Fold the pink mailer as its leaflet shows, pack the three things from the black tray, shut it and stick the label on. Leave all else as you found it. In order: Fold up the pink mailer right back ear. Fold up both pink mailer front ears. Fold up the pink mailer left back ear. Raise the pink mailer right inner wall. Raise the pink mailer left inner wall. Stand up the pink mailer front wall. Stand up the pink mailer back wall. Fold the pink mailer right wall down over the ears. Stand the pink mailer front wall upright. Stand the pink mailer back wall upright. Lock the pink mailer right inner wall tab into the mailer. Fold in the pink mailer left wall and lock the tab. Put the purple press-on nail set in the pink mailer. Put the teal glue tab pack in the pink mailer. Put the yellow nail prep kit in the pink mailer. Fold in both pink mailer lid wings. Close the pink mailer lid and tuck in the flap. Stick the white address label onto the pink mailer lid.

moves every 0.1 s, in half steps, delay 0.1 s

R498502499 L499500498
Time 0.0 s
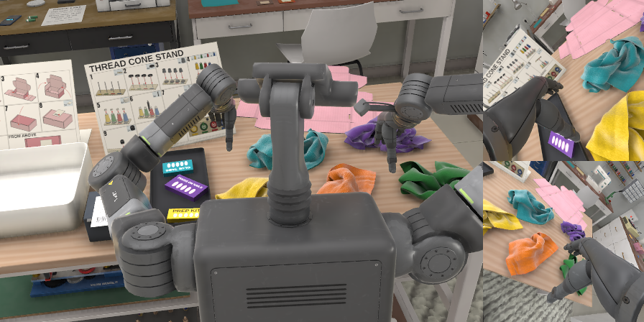C533 R577665505500600500498500600096t515488623i521606624m504606625r487607622l472604602e630594425 L486673547500600500502500400096t515512623i521394624m504394625r487393622l472396602e428661482

E509500
E532500
L498502499 E565499
E599499
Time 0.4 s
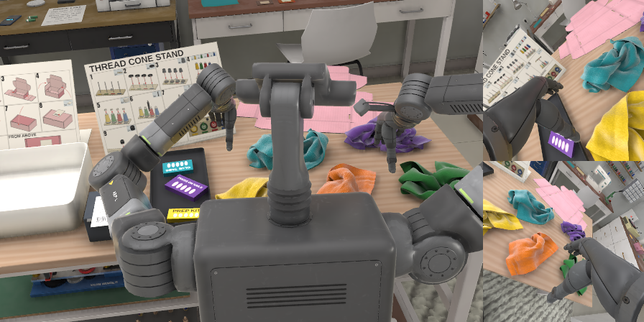C533 R577665505500600500498500600096t515488623i521606624m504606625r487607622l472604602e630594425 L486673547500600500502500400096t515512623i521394624m504394625r487393622l472396602e428661482

E626499
E640499
E640499
E625499
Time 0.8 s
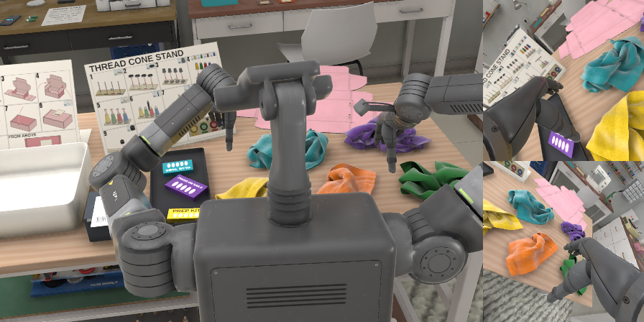C533 R577665505500600500498500600096t515488623i521606624m504606625r487607622l472604602e630594425 L486673547500600500502500400096t515512623i521394624m504394625r487393622l472396602e428661482

R499500497 E597499
E561500
hold
hold
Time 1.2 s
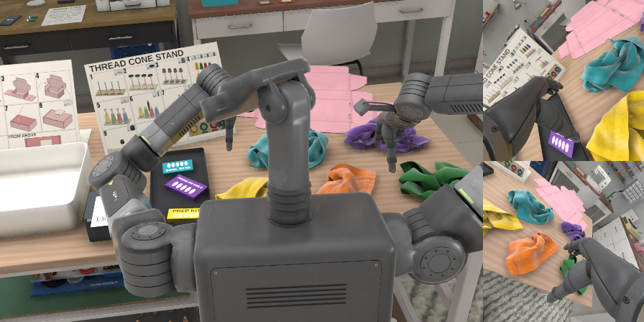C533 R577665505500600500498500600096t515488623i521606624m504606625r487607622l472604602e630594425 L486673547500600500502500400096t515512623i521394624m504394625r487393622l472396602e428661482

hold
hold
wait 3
R501500499
R506498500501502501500
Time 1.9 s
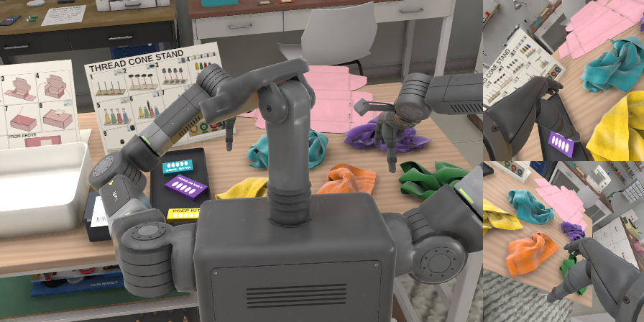C533 R577665505500600500498500600096t515488623i521606624m504606625r487607622l472604602e630594425 L486673547500600500502500400096t515512623i521394624m504394625r487393622l472396602e428661482

R517494502504504501500
R527490503506506503500
R537484506506508503500e516512474
R547482507507512504500e518514468
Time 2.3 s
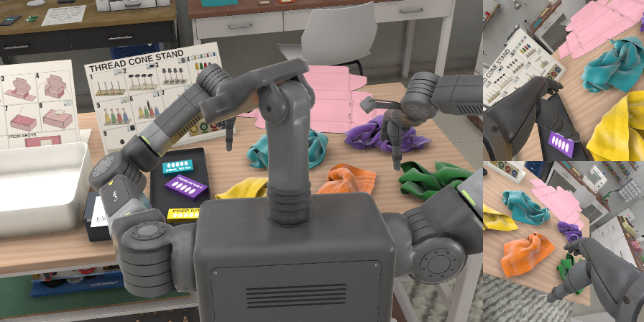C533 R581663506498600502501498600096t515488623i521606624m504606625r487607622l472604602e632595423 L486673547500600500502500400096t515512623i521394624m504394625r487393622l472396602e428661482

R556480507507514507500e523522462
R561480504509514508500e530532460
R565482505509514508500e533540460
R571486505510514509500e535548458
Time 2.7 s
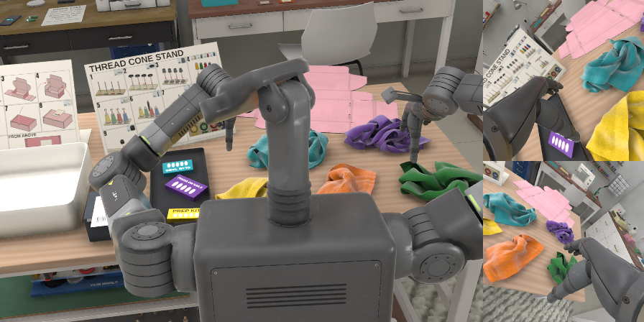C533 R592659508494599508511493599096t515488623i521606624m504606625r487607622l472604602e637600416 L486673547500600500502500400096t515512623i521394624m504394625r487393622l472396602e428661482

R572492503511514512500e533556460
R570498503509514514500e533562463
R564504504508512515500e532568470
R560514505507508517500e531576480
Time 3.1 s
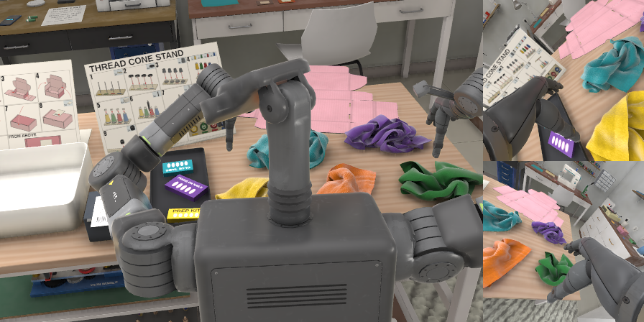C533 R606658509486598515521488597096t515488623i521606624m504606625r487607622l472604602e644612408 L486673547500600500502500400096t515512623i521394624m504394625r487393622l472396602e428661482

R549520509507506517500e529582488
R535528512505502515500e526586501
R520534520504498514500e521586516
R503536527504494514500e516588530
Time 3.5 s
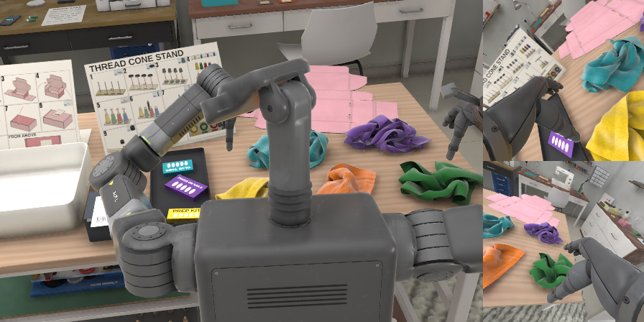C533 R615662512475595520525486596096t515488623i521606624m504606625r487607622l472604602e650628405 L486673547500600500502500400096t515512623i521394624m504394625r487393622l472396602e428661482

R488538535502490513500e512584540
R470536540502484510500
R454534545502480507500e501572568
R439526550502478504500e494558575
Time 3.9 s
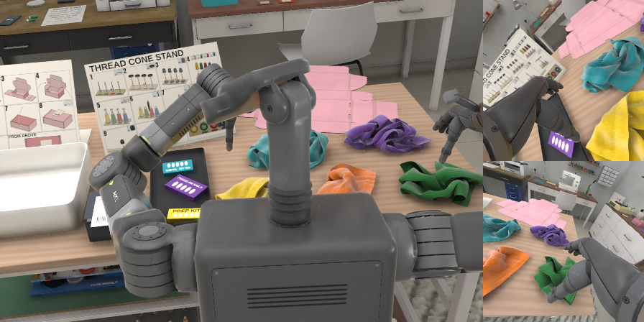C533 R612669519466592518518487598096t515488623i521606624m504606625r487607622l472604602e652644413 L486673547500600500502500400096t515512623i521394624m504394625r487393622l472396602e428661482

R426516552503476500500e486542584
R416510551503472494500e480528592
R409504550504470490500e475516591
R411496546506472487500e470500591
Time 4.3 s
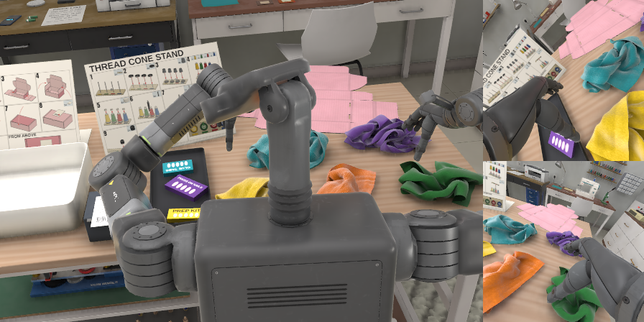C533 R597672529464592513500486599096t515488623i521606624m504606625r487607622l472604602e650654429 L486673547500600500502500400096t515512623i521394624m504394625r487393622l472396602e427661482

R409490542508472483500e467488588
R412484539507472480500e464476583
R418478534507474477500e462466576
R425476527509478475500e461458567
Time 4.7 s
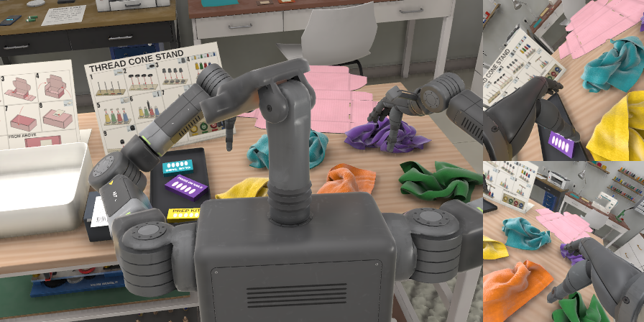C533 R580670538473596511479483596096t515488623i521606624m504606625r487607622l472604602e643652446 L486673547500600500502500400096t515512623i521394624m504394625r487393622l472396602e427661482

R430476524508480473500e461456562
R440474522510480474500e460450553
R449474518509482475500e463452545
R455474514509486475500e465452536
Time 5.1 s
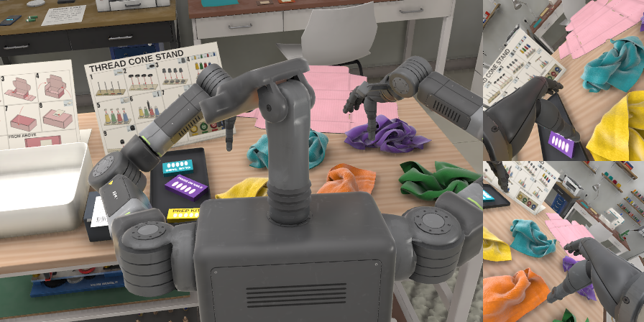C533 R568665544489598513463483591096t515488623i521606624m504606625r487607622l472604602e636644458 L486673547500600500502500400096t515512623i521394624m504394625r487393622l472396602e428661482

R462476512509488475500e466454532
R469476510507492480500e472458523
R478482507506494484500e477466517
R483484504506494487500e481472512
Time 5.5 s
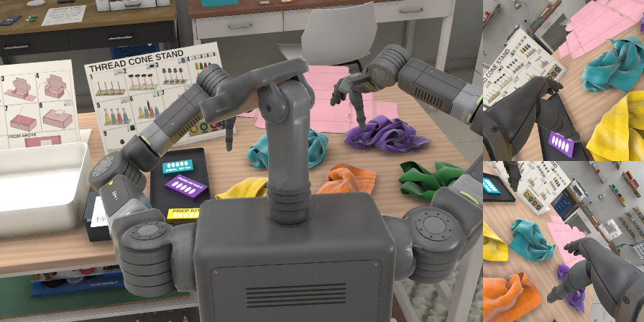C533 R562660546502598518454485587096t515488623i521606624m504606625r487607622l472604602e630635464 L486673547500600500502500400096t515512623i521394624m504394625r487393622l472396602e428661482

R490490502504496490500e484476509
R493492502503498494500
hold
R499504499501500499500
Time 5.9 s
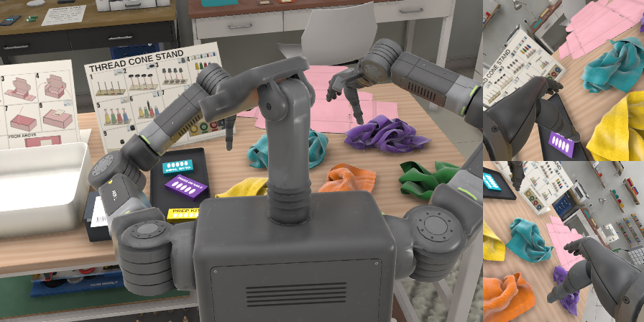C533 R560658547508598520451486586096t515488623i521606624m504606625r487607622l472604602e627630466 L486673547500600500501500400096t515512623i521394624m504394625r487393622l472396602e428660482

hold
hold
hold
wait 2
R498500496
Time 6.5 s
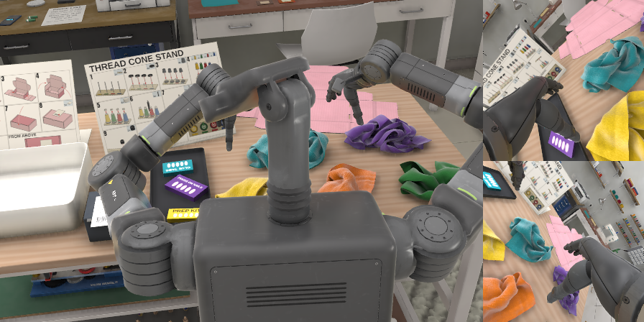C533 R560658547508598521451486586096t515488623i521606624m504606625r487607622l472604602e627630466 L486673547500600500502500400096t515512623i521394624m504394625r487393622l472396602e427660482

hold
R498500496
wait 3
L503502497499506501500
L510506495495516503500
L517510493492528506500e502482507
L524514492488540508500e500470508
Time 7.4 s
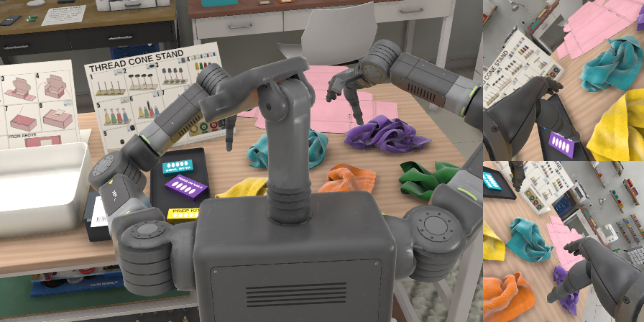C533 R560658547508597521451486586096t515488623i521606624m504606625r487607622l472604602e627630466 L487674547499600498497498400096t515512623i521394624m504394625r487393622l472396602e428660482

L528514493488552508500e499462507
L531510493486560506500e503456505
L531506493489564503500e504452504
L528500496490566499500e501448501
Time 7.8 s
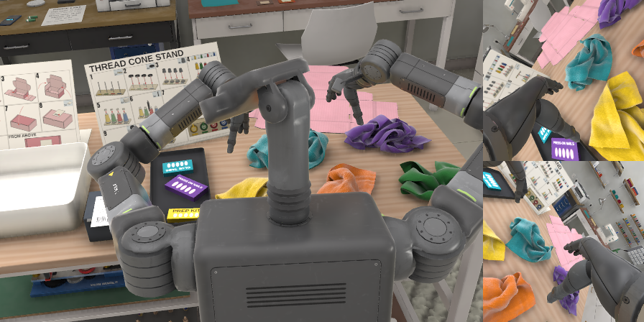C533 R560658547508597521451486586096t515488623i521606624m504606625r487607622l472604602e627631466 L492676545491599491465488407096t515512623i521394624m504394625r487393622l472396602e428654483

L526492501495564493500e503446500
L520484510502560489500e503446500
L517472517509554484500e503446497
L508466524513546482500e501448496
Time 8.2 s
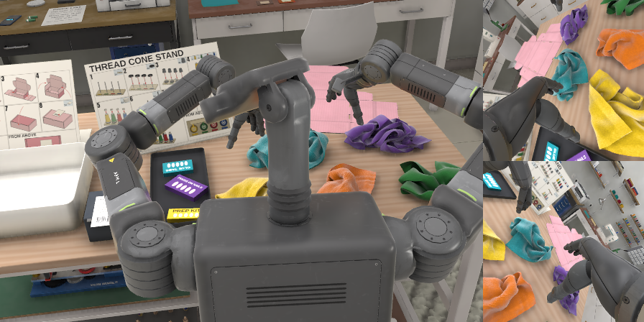C533 R560658547508597521451486586096t515488623i521606624m504606625r487607622l472604602e627631466 L497675546490599491429487431096t515512623i521394624m504394625r487393622l472396602e428644483

L503460530517538481500e501452496
L500458533520530483500e503458494
L498458533522522485500e503464494
L496460529520516486500e503468494
